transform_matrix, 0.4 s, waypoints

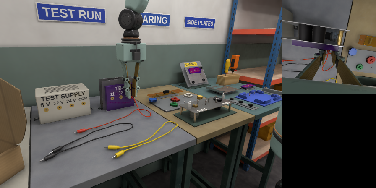R 459 -611 84, 0 0 -100, -100 -1 0, 23. Base. Camera 841 133 355, -48 -82 -31, -86 50 1
matrix: 0.007 -1.000 -0.003 0.459 -1.000 -0.007 0.002 -0.611 -0.002 0.003 -1.000 0.084; gripper: 0.023
base: 0.000 0.000 0.000

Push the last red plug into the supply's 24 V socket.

matrix: 0.217 -0.976 0.000 0.492 -0.976 -0.217 0.001 -0.593 -0.001 0.000 -1.000 0.111; gripper: 0.048
